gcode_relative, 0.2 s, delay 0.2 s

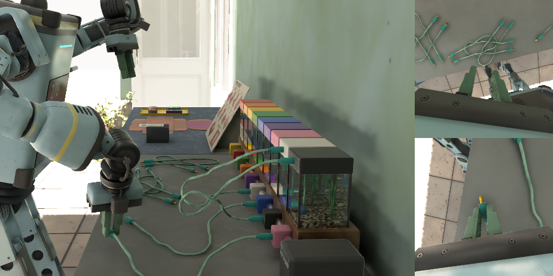R 277 -379 865, -14 31 -94, 91 41 0, 12. L 278 144 1174, 19 -9 -98, -45 -89 0, 30. Base. Camera 420 -1527 1294, 6 98 -19, 100 -6 1

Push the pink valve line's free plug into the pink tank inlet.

T1 G91 G1 X35.2 Y23.2 Z36.1 A0.4 B-0.1 C-14.3 S0.4
